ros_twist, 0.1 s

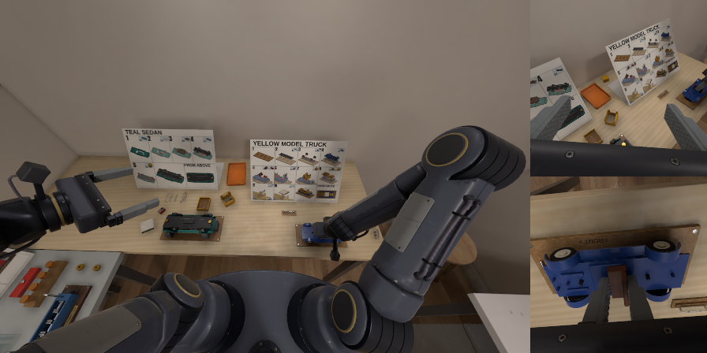R 346 -225 854, 30 0 -95, 0 100 0, 19. L 291 305 1231, 71 -55 -44, -66 -74 -13, 110. Base. Camera 47 2 1583, 63 2 -78, 3 -100 0

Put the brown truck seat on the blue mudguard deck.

right_twist: {linear: {x: 0.000, y: 0.000, z: 0.000}, angular: {x: 0.00, y: 0.00, z: 0.00}}
right_gripper: {position: 0.031}
left_twist: {linear: {x: 0.000, y: 0.000, z: 0.000}, angular: {x: 0.00, y: 0.00, z: 0.00}}
left_gripper: {position: 0.110}
cmd_vel: {linear: {x: 0.000, y: 0.000}, angular: {z: 0.00}}
